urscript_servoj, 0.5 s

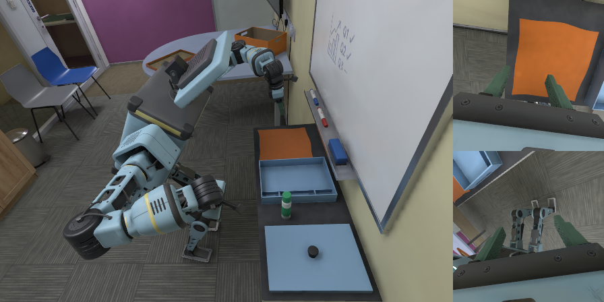R joints 60 99 -16 125 128 -82 34, 352 -348 168, -6 47 -88, -6 -88 -47, 88. L joints 148 52 -104 111 -86 84 -120, 529 263 157, 21 2 -98, 5 -100 -1, 64. Torso joints 296. Base. Camera 563 -837 855, -23 72 -65, 97 20 -13
servoj([1.0525, 1.7227, -0.2729, 2.1738, 2.2362, -1.4387, 0.5904]) # right
rq_move(51) # right
servoj([2.5791, 0.9157, -1.8181, 1.9317, -1.4942, 1.4666, -2.0947]) # left
rq_move(107) # left
set_torso([0.296])
set_base([0.000, 0.000, 0.0000])

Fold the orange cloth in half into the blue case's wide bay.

servoj([1.2264, 1.2710, -0.2970, 2.3240, 2.0424, -1.5060, 1.0369]) # right
rq_move(79) # right
servoj([2.4180, 0.7497, -1.8720, 1.8415, -1.7630, 1.2665, -1.9152]) # left
rq_move(153) # left
set_torso([0.295])
set_base([0.000, 0.000, -0.0002])
